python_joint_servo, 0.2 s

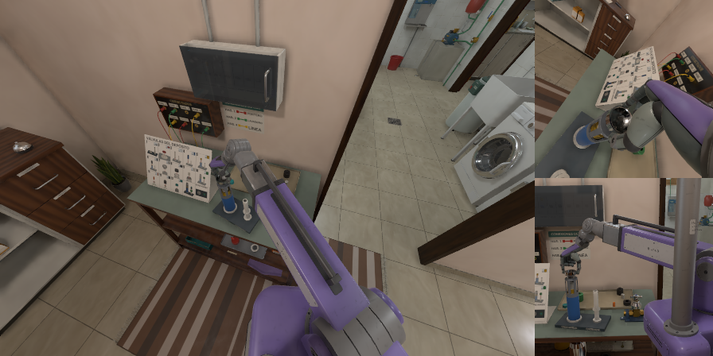R joints -34 98 70 19 -66 -32, 539 412 264, 0 0 -100, 45 89 0, 32, tips 14 12 123, 15 79 123, 5 38 90, -9 33 83, -18 34 72. Torso joints 661. Base. Head 4 49. Camera 34 178 864, 65 4 -76, 7 -100 0
arm.servo_j([-0.592, 1.713, 0.070, 0.331, -1.148, -0.556])
arm.gripper.move(0.032)
arm.move_thumb(0.014, 0.012, 0.123)
arm.move_index(0.015, 0.079, 0.123)
arm.move_middle(0.005, 0.038, 0.090)
arm.move_ring(-0.009, 0.033, 0.083)
arm.move_little(-0.018, 0.034, 0.072)
torso.move(0.661)
base.move(0.000, 0.000, 0.000)
head.move(0.068, 0.856)

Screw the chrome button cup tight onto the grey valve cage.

arm.servo_j([-0.592, 1.713, 0.070, 0.330, -1.149, -0.555])
arm.gripper.move(0.033)
arm.move_thumb(0.002, 0.011, 0.123)
arm.move_index(0.027, 0.079, 0.123)
arm.move_middle(0.006, 0.038, 0.090)
arm.move_ring(-0.009, 0.033, 0.082)
